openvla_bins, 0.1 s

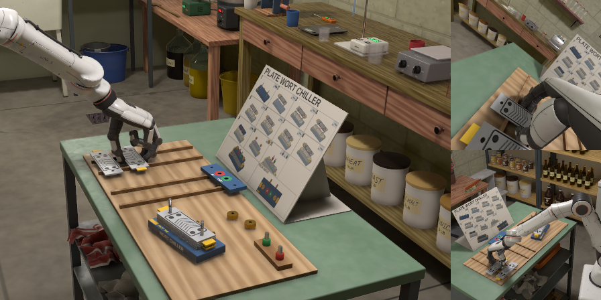R -262 17 1886, -3 92 39, 90 -14 40, 45, tips 21 33 176, 34 100 178, 9 100 178, -14 57 86, -30 57 77. Base. Camera 806, 3 -92 -40

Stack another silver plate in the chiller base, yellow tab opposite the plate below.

128 128 128 128 128 128 57 128 128 128 128 128 128 128 128 128 128 128 128 128 128 128 128 128 128
